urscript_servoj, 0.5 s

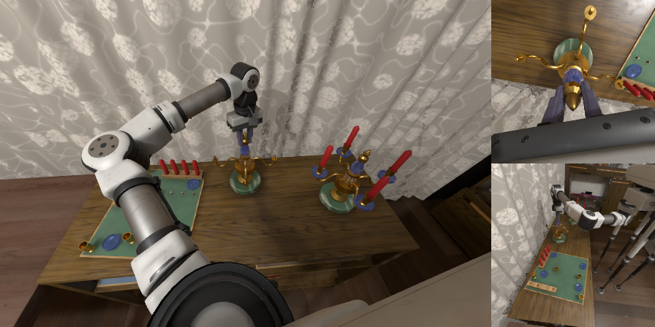R joints -30 98 80 97 81 99 99, 731 -169 1026, 0 0 -100, -23 97 0, 26. Torso joints 652. Base. Camera 246 -23 1444, 66 -20 -73, -29 -96 0
servoj([-0.5218, 1.7048, 1.3939, 1.6859, 1.4161, 1.7293, 1.7254])
rq_move(195)
set_torso([0.652])
set_base([0.000, 0.000, 0.0000])

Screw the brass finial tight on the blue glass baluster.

servoj([-0.5207, 1.6973, 1.3872, 1.6861, 1.4227, 1.7367, 1.9179])
rq_move(254)
set_base([0.000, 0.000, 0.0001])
